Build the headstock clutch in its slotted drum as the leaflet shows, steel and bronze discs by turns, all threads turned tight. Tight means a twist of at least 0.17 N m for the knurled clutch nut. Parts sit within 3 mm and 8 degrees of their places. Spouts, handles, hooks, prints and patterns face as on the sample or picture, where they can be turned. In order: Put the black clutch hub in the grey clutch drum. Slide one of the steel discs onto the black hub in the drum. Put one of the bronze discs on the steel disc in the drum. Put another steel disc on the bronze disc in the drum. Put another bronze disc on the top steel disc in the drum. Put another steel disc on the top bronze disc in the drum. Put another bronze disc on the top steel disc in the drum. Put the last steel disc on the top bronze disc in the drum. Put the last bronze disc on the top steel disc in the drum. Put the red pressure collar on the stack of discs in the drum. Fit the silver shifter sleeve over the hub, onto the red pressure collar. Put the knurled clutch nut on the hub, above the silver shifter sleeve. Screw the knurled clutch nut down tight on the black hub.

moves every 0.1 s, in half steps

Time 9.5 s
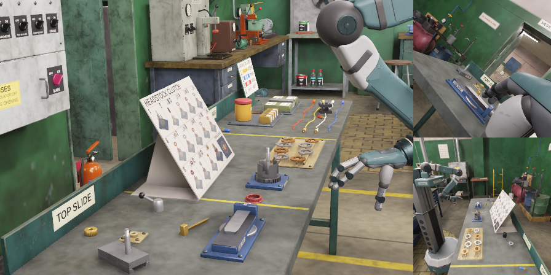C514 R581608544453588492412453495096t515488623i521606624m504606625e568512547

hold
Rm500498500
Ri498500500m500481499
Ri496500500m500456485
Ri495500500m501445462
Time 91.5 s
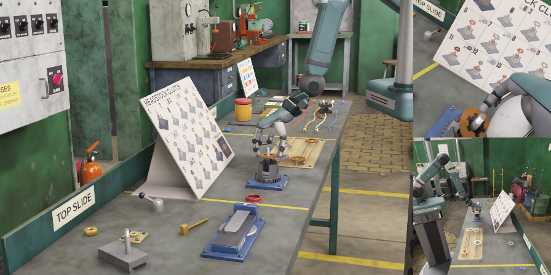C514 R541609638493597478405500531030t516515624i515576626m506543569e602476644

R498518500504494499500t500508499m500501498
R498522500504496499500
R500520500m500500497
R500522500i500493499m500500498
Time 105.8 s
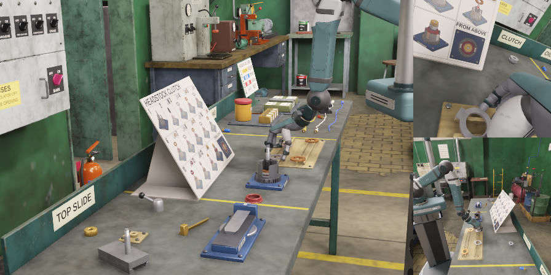C514 R553626691479596481431500572030t515515624i515577625m506543569e599490676

R498460488500498500500
R493444465500492500500
R486440433502482500500
R480444412502476498500i500496500
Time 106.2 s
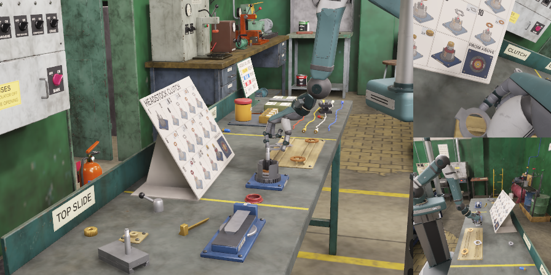C514 R551614681481596480424499565030t515515624i515577625m506543569e603481669

R476444405502474498500
R476444403502474498500
R477446401502474498500
R477456397502474500500
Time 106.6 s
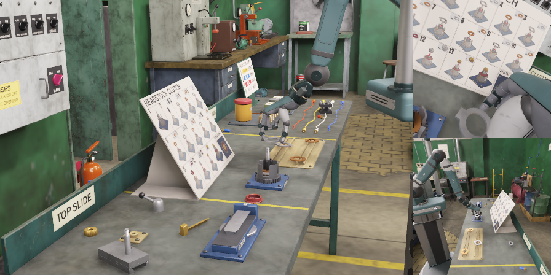C514 R546604663487597478414500551030t515515624i515577625m506543569e608471656

R473472391502472500500
R475492397502474498500
R478514411500478500500
R487532435500484500500
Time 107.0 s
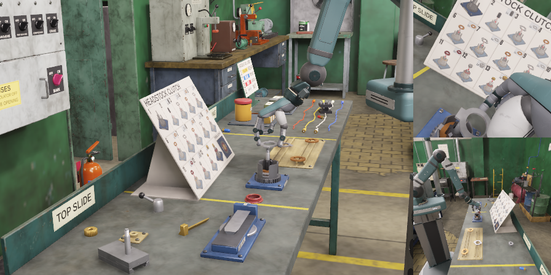C514 R541603640492597478405499533030t515515624i515577625m506543569e608470646

R494544469
R500538490
R500520498
hold
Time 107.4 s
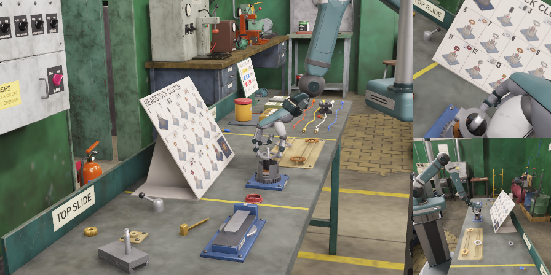C514 R541609638492597477405500531030t515515624i515577625m506543569e602476644

hold
hold
R500508500502496500500t500507499i501493499
R500516498504494499500m500501498
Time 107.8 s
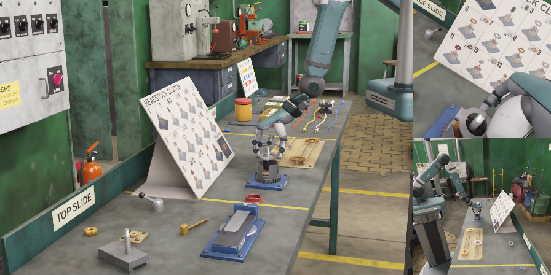C514 R541610638493597478405500530030t515515624i515577625m506543569e602476644

R500520498t500508499
R498520500m500500497
R500522500m500500498
R500522500
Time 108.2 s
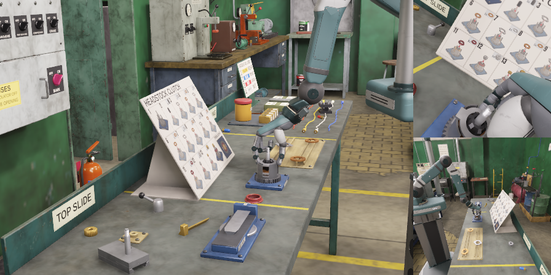C514 R540615638493598479404500529030t515515624i515577625m507544565e599480644

R500524500
R502524502
R502514502
R500504500
